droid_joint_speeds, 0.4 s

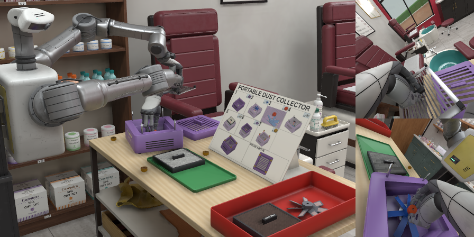R joints 95 5 -98 38 -58 111 16, 572 78 63, 0 0 -100, -84 -54 0, 20, tips 16 33 134, 25 69 135, 7 68 135, -12 47 60. L joints 108 52 -106 71 -94 60 -116, 780 220 204, 0 0 -100, -94 -34 0, 7, tips 16 -37 134, 25 -60 135, 6 -59 134, -11 -47 60. Torso joints 644. Base. Camera -277 -1427 669, 52 80 -31, 84 -55 -1

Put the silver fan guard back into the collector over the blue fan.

[-0.30, 0.53, 0.32, 0.59, 0.44, -0.91, 1.95, 0.96, 0.000, 0.000, 0.000, 0.000, 0.000, 0.000, 0.000, 0.000, 0.000, 0.000, 0.000, 0.000, -0.01, 0.00, 0.00, 0.01, -0.01, -0.01, 0.01, 1.00, 0.000, 0.000, 0.000, -0.001, 0.003, -0.002, 0.000, 0.000, 0.000, 0.000, 0.000, 0.000, 0.009, 0.000, 0.000, 0.000]
